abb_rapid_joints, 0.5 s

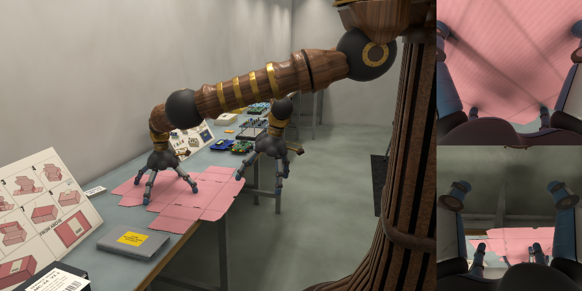R joints 36 71 -116 140 44 -93 60, 413 -47 862, 24 2 -97, 64 75 17, 195, tips 0 -110 179, 109 0 179, 0 109 179, -109 0 179. L joints 21 75 -101 67 79 -73 53, 792 84 798, 1 0 -100, -100 -6 -1, 195, tips 0 138 158, 138 -1 162, 0 -139 161, -137 0 162. Torso joints 353. Base. Camera 74 1057 1362, 41 -86 -31, -91 -42 -4
T_ROB_R: MoveAbsJ [35.6,70.8,-116.0,139.8,44.3,-92.8,60.3], vmax, fine, tool0;
T_ROB_R: g_MoveTo 195.4;
T_ROB_R: Set_thumb [0.0,-109.6,178.9];
T_ROB_R: Set_index [109.4,0.0,179.0];
T_ROB_R: Set_middle [0.0,109.4,179.0];
T_ROB_R: Set_ring [-109.4,0.0,179.0];
T_ROB_L: MoveAbsJ [20.9,74.7,-101.2,67.1,79.3,-73.4,52.7], vmax, fine, tool0;
T_ROB_L: g_MoveTo 195.4;
T_ROB_L: Set_thumb [0.0,137.9,158.0];
T_ROB_L: Set_index [138.0,-0.8,161.6];
T_ROB_L: Set_middle [0.2,-138.6,161.3];
T_ROB_L: Set_ring [-137.4,-0.2,161.9];
Set_torso [352.5];
Set_base [0.0,0.0,0.0];

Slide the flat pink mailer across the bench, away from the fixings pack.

T_ROB_R: MoveAbsJ [35.5,70.8,-115.9,140.0,44.3,-93.0,60.5], vmax, fine, tool0;
T_ROB_L: MoveAbsJ [21.0,74.5,-101.4,66.9,79.5,-73.6,52.1], vmax, fine, tool0;
T_ROB_L: Set_thumb [0.0,133.0,161.0];
T_ROB_L: Set_index [137.1,2.8,162.0];
T_ROB_L: Set_middle [-0.8,-134.9,163.1];
T_ROB_L: Set_ring [-137.7,0.0,161.9];
Set_base [-47.5,-16.5,-1.4];
